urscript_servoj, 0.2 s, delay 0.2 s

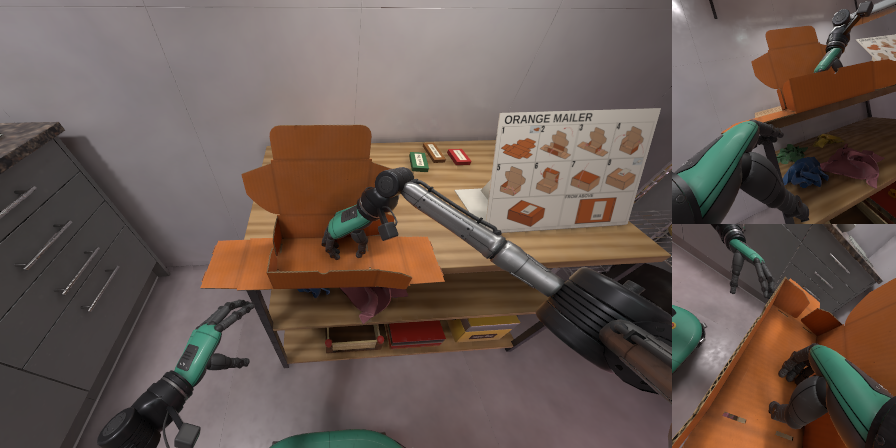R joints 55 29 -53 85 72 -74 -42, 514 -63 800, -2 -12 -99, 14 98 -12, 38, tips 15 19 124, 21 71 124, 4 73 125, -13 75 121, -28 77 109. L joints -31 26 -2 111 -45 18 84, 369 171 720, 47 -54 -70, -80 6 -59, 96, tips 15 12 123, 21 -106 124, 4 -106 125, -13 -107 122, -28 -104 102. Torso joints 234. Base. Head -4 38. Camera 143 -6 1286, 70 -5 -72, -7 -100 1
servoj([0.9639, 0.5100, -0.9330, 1.4825, 1.2640, -1.2952, -0.7375]) # right
rq_move(155) # right
set_thumb([0.015, 0.019, 0.124]) # right
set_index([0.021, 0.071, 0.124]) # right
set_middle([0.004, 0.073, 0.125]) # right
set_ring([-0.013, 0.075, 0.121]) # right
set_little([-0.028, 0.077, 0.109]) # right
servoj([-0.5450, 0.4492, -0.0436, 1.9423, -0.7792, 0.3161, 1.4647]) # left
rq_move(0) # left
set_thumb([0.015, 0.012, 0.123]) # left
set_index([0.021, -0.106, 0.124]) # left
set_middle([0.004, -0.106, 0.125]) # left
set_ring([-0.013, -0.107, 0.122]) # left
set_little([-0.028, -0.104, 0.102]) # left
set_torso([0.234])
set_base([0.000, 0.000, 0.0000])
set_head([-0.0690, 0.6638])

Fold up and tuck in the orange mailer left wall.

servoj([0.9615, 0.5047, -0.9456, 1.4649, 1.2500, -1.2936, -0.7426]) # right
rq_move(139) # right
set_index([0.021, 0.079, 0.126]) # right
set_middle([0.004, 0.077, 0.126]) # right
servoj([-0.5373, 0.4488, -0.0517, 1.9369, -0.7858, 0.3041, 1.4577]) # left
set_base([0.000, 0.000, -0.0001])
